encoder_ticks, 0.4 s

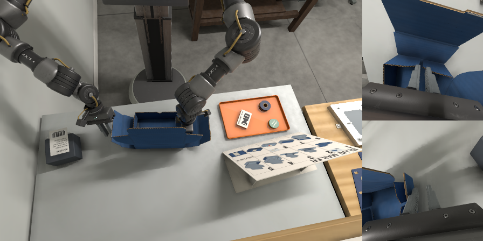R joints 78 33 -106 96 -39 -30 -36, 614 -168 102, 50 22 -84, 2 -97 -24, 21. L joints 84 14 -114 70 -64 3 59, 587 162 76, 1 0 -100, 100 1 1, 13. Torso joints 823. Base. Camera 862 101 910, -35 5 -94, 2 100 4
2937,2422,843,3141,1603,1702,1636,21,3007,2202,756,2845,1316,2079,2717,13,823,0,0,2048

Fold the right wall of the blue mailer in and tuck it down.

2948,2366,862,3117,1600,1723,1684,60,2999,2200,752,2834,1320,2083,2710,14,822,0,0,2048
